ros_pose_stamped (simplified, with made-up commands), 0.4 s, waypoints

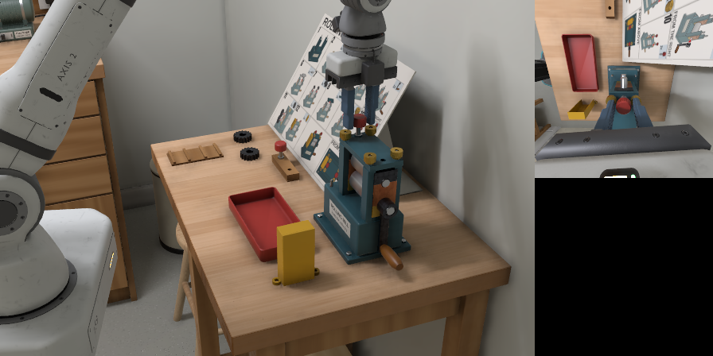R 603 239 1073, 0 0 -100, 93 36 0, 32. Base. Camera 396 -794 1551, 4 87 -49, 100 -6 -3
pose: {position: {x: 0.6027, y: 0.2387, z: 1.0728}, orientation: {x: -0.566, y: -0.824, z: 0.001, w: 0.000}}
gripper: {position: 0.0321}
base: {forward: 0.0000, left: 0.0000, turn_left: 0.000}

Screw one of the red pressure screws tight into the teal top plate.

pose: {position: {x: 0.6025, y: 0.2392, z: 1.0728}, orientation: {x: -0.107, y: -0.994, z: 0.001, w: 0.001}}
gripper: {position: 0.0001}
base: {forward: 0.0002, left: 0.0000, turn_left: 0.000}
